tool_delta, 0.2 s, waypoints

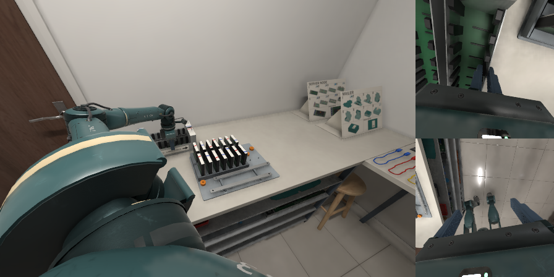R 371 225 29, 0 100 0, 59 0 -81, 110. L -193 485 587, 0 100 0, 34 0 -94, 12. Base. Head 54 36. Camera 538, 0 59 81, 100 0 0

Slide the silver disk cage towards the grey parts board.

R500501500500500500500 L503505497500501500520 B500500500 E499500
